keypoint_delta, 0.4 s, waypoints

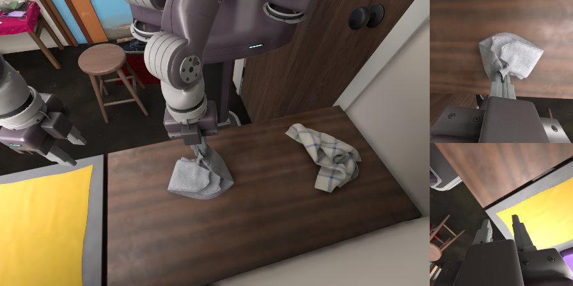R -294 379 203, 1 100 1, -9 1 -100, 40. L -26 408 228, 12 99 -8, -99 12 -4, 4. Base. Camera 643, 1 86 51, 100 -2 0

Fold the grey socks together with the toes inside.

R500500500501500500501501500 L446536505530492468520487461
